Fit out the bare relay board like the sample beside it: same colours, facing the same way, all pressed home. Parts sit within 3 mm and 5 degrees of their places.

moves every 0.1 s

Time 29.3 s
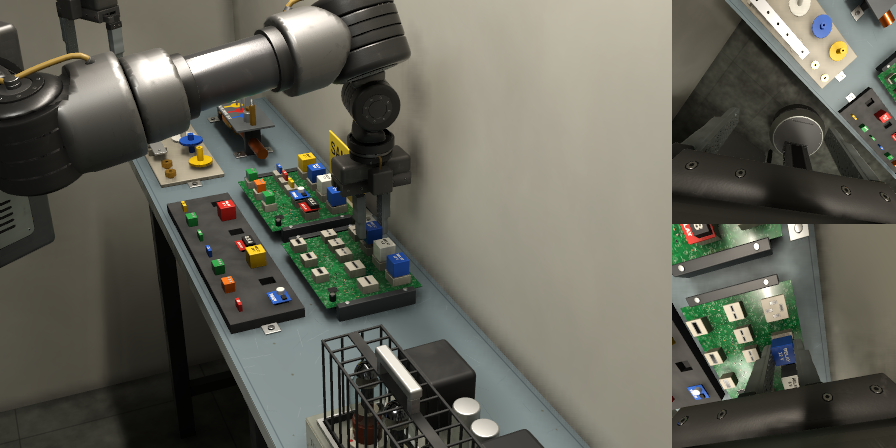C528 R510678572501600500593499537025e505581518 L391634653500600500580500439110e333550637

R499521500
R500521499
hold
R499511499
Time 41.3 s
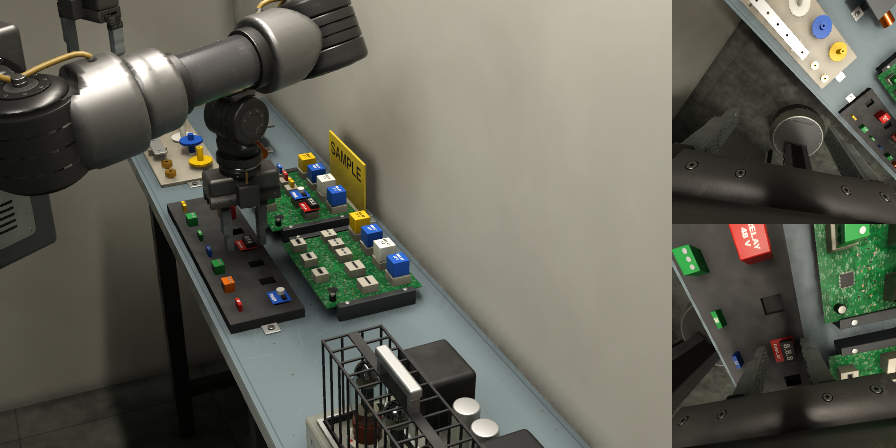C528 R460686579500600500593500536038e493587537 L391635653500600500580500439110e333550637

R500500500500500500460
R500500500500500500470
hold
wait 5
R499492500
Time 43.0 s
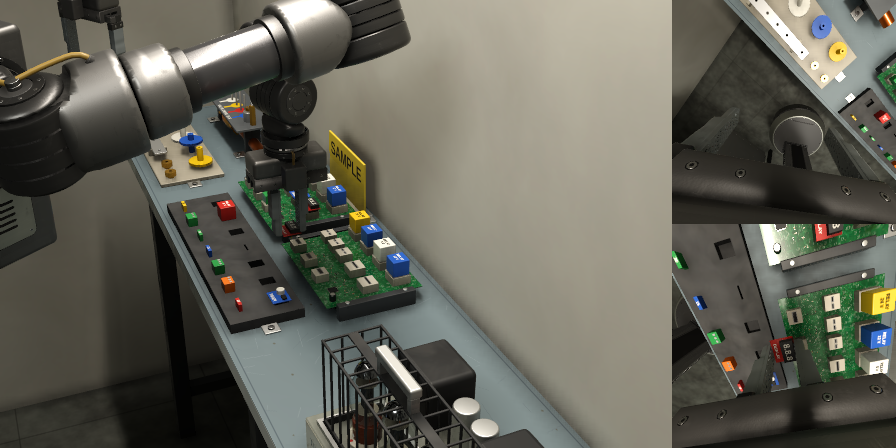C528 R481672564500600500593500536027e504576517 L392635653500600500580500439110e333550637

R548500465
R549500465
R549500466
R545504469e511501462
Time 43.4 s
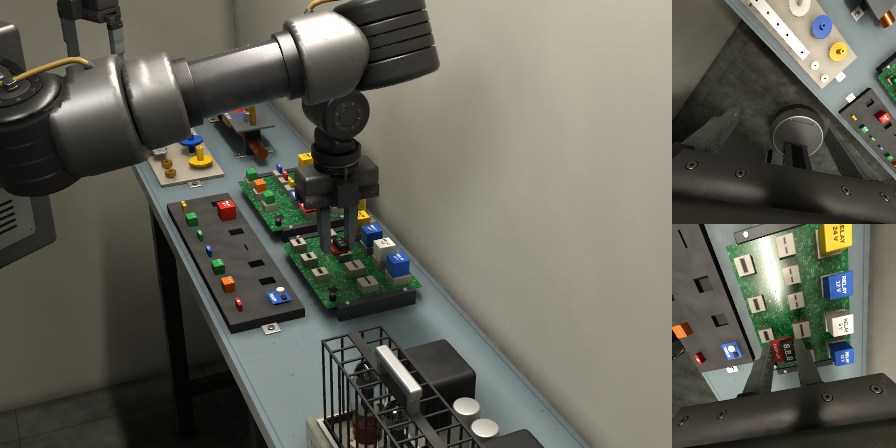C528 R499672550500600500593500537027e512577499 L391635653500600500580500439110e333550637

R538507474
R524513484
R511516493
R502513498
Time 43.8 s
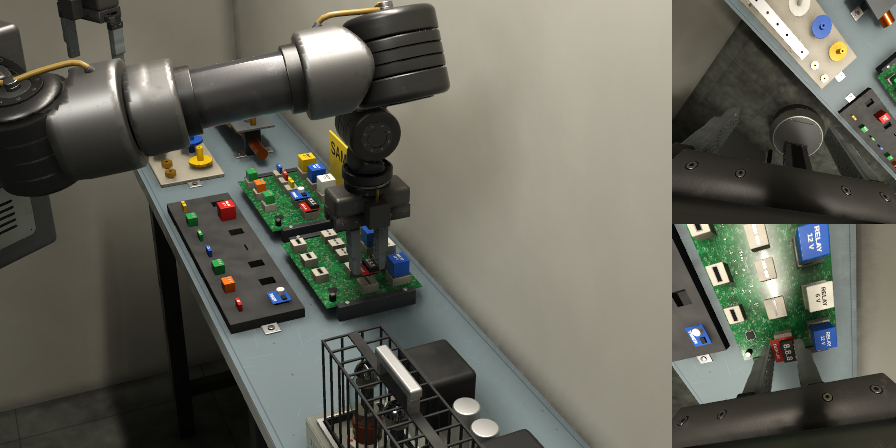C528 R508677544500600500593500536027e514579491 L391635653500600500580500439110e333550637

hold
hold
hold
hold
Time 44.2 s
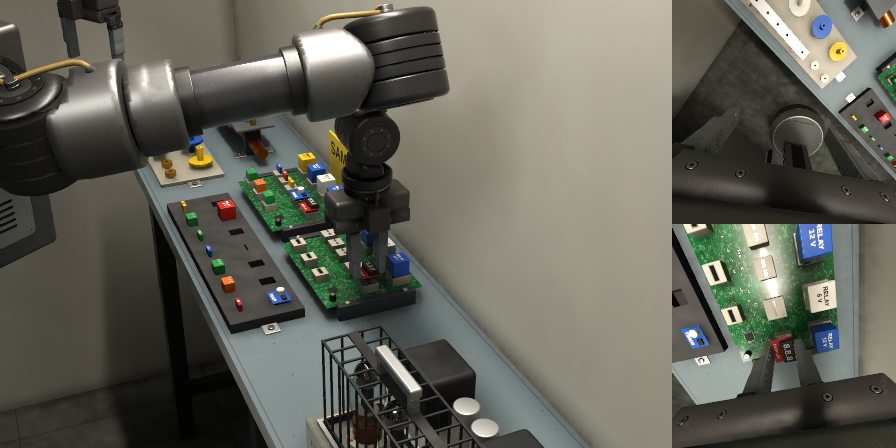C528 R507678544500600500593500536027e514580491 L391635653500600500580500439110e333550637

hold
R500501500
R500503500
R500504500
R500505500
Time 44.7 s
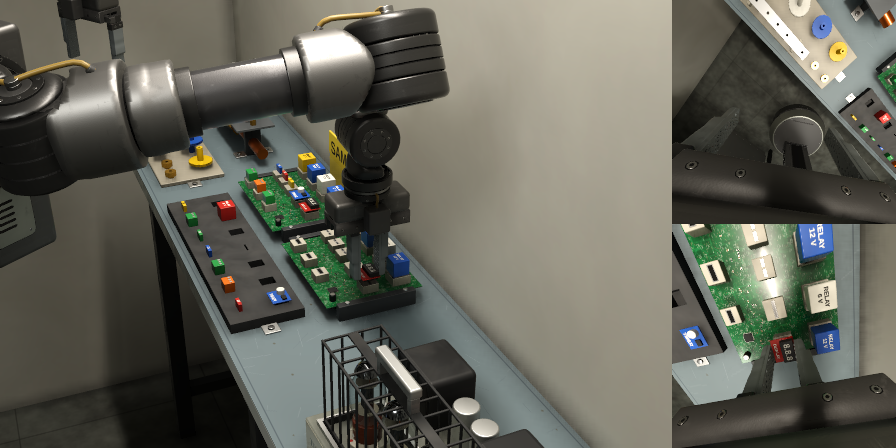C528 R508679544500600500593500536027e514581491 L391635653500600500580500439110e333550637

R500507500
R500511500
R500514500
R500516499
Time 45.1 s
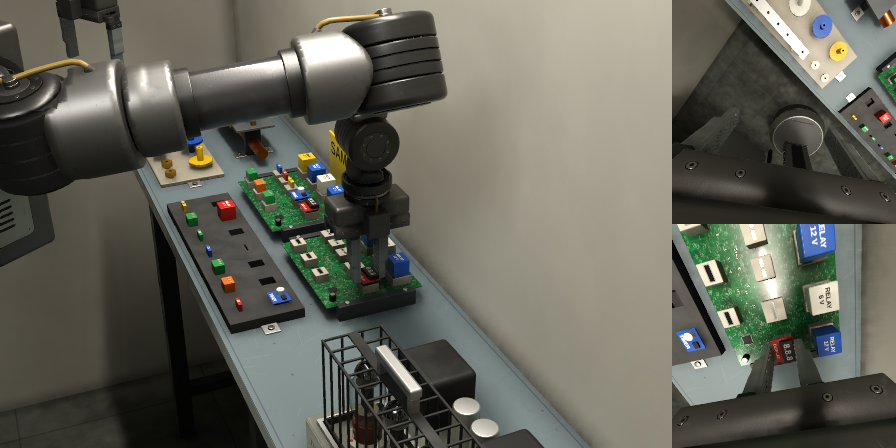C528 R508681545501600500593499536027e514582492 L391634653500600500580500439110e333550637

R500515499
hold
R500509499
R500504499
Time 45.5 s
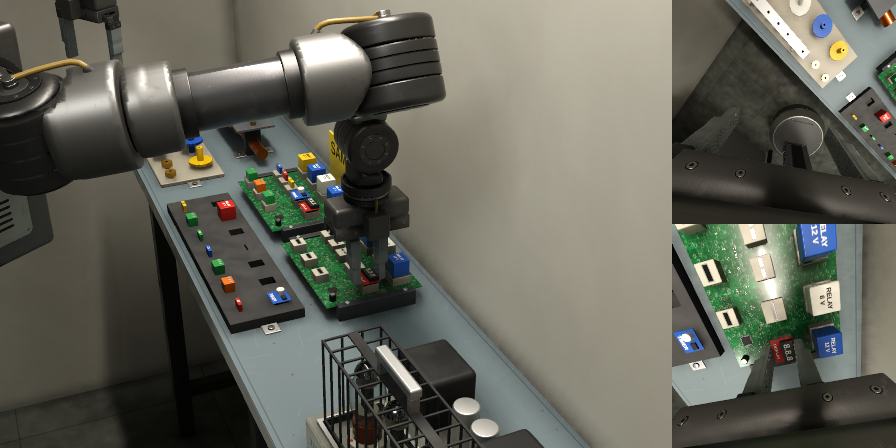C528 R508681545501600501593499536027e514582492 L391634653500600500580500439110e333550637

R500501499
R500498499
hold
hold
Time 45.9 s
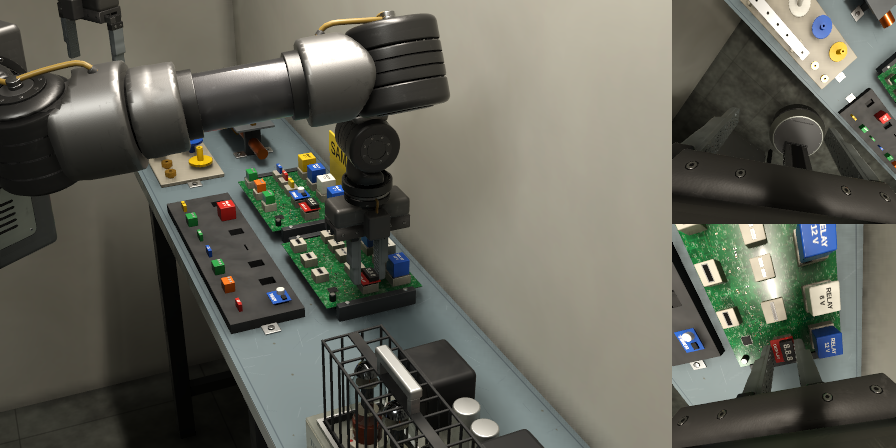C528 R508681545500600500593500536027e514582491 L392635653500600500580500439110e333550637

R500498500500500500510
hold
hold
hold
